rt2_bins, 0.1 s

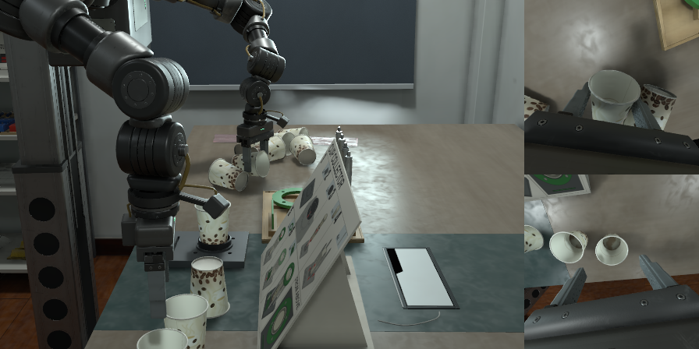R 238 -748 176, -1 0 -100, 6 -100 0, 90. L 400 185 52, 0 0 -100, -64 -77 0, 63. Base. Camera 352 -1556 625, 4 94 -33, 100 -4 -1

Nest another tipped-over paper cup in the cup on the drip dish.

0 128 128 128 128 128 128 47 128 128 136 128 128 128 118 128 128 128
